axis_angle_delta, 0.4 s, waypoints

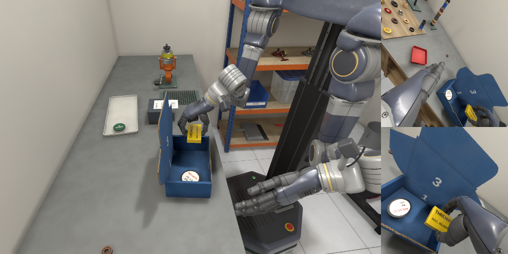R 437 -2 124, 0 0 -100, 93 -36 0, 45, tips 15 16 124, 23 77 125, 7 77 125, -10 42 56, -22 41 51. L 384 287 215, 32 -91 -25, -78 -40 48, 29, tips 55 -104 74, 27 -143 97, 4 -153 102, -18 -144 97, -40 -123 85. Base. Camera 649 563 616, -26 -75 -61, -95 32 1

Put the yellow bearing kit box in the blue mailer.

right position: 1.8 3.7 -0.2; rotation: 0.88 -0.32 0.35 0.4; gripper: 3.1; thumb: 0.1 1.3 -0.2; index: -0.1 -0.7 -0.1; middle: 0.0 -0.7 -0.2; ring: 0.0 0.0 0.0; little: 0.1 0.0 0.0
left position: 0.0 0.0 0.0; gripper: 2.9; thumb: 0.0 0.0 0.0; index: 0.0 0.0 0.0; middle: 0.0 0.0 0.0; ring: 0.0 0.0 0.0
base: 0.0 0.0 0.0
